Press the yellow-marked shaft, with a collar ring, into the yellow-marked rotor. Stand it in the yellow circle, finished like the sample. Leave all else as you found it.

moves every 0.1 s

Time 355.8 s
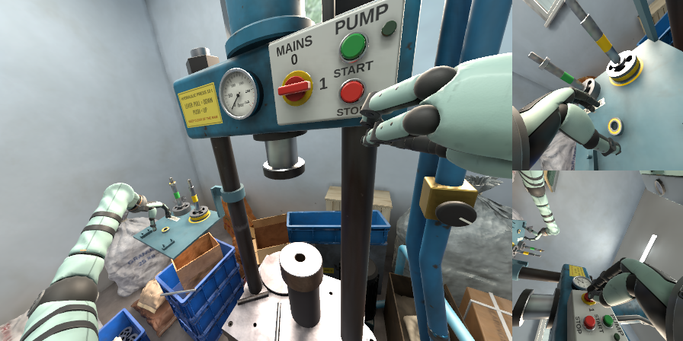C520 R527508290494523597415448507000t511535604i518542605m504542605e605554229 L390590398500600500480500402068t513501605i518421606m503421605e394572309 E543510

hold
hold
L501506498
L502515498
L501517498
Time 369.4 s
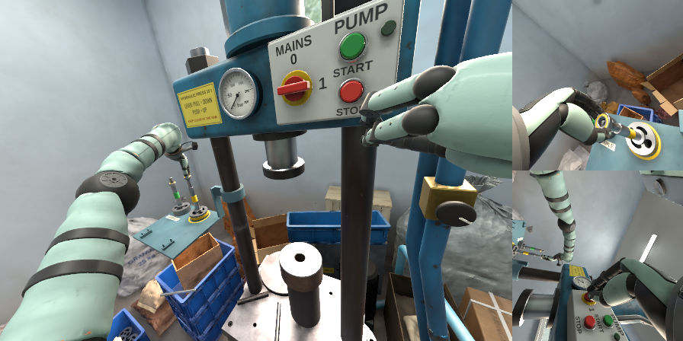C520 R527508289494523597415448507000t511535604i518542605m504542605e604554229 L422551416500600500535499406024t512479604i518443605m504442605e428525322 E543510

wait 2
L500499497
L499500497t503481495i499512497
L499501497
L500502497
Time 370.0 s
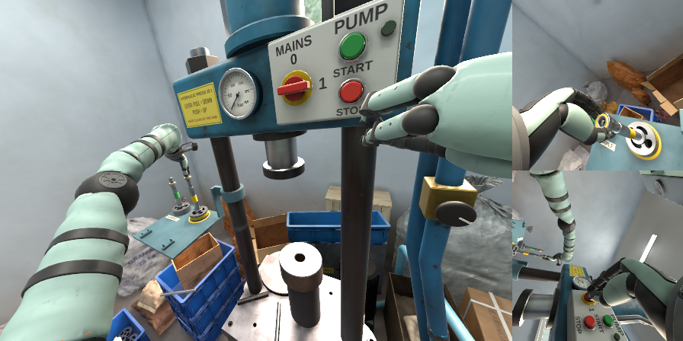C520 R527508289494523597415448507000t511535604i518542605m504542605e604554229 L421552416500600500535499406024t512479604i518442605m504442605e428525322 E543510

L500503497
L500503497
L500502497
Lt502483495i499511497
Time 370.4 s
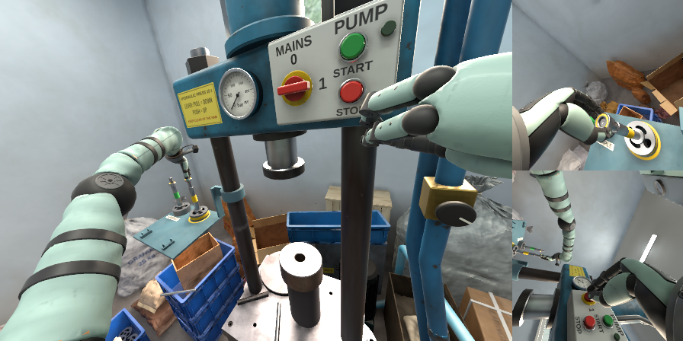C520 R527508289494523597415448507000t511535604i518542605m504542605e604554229 L421554416500600499535499406024t513479604i518442606m504442605e427525322 E543510

hold
hold
L501507496
L501516496
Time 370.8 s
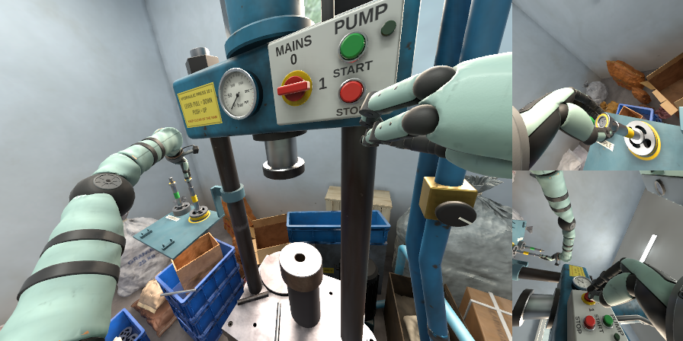C520 R527508289494523597415448507000t511535604i518542605m504542605e604554229 L421555416500600500535500406024t513479604i517442606m504442605e425525321 E543510

L500516496
L501511497
L501505497
hold
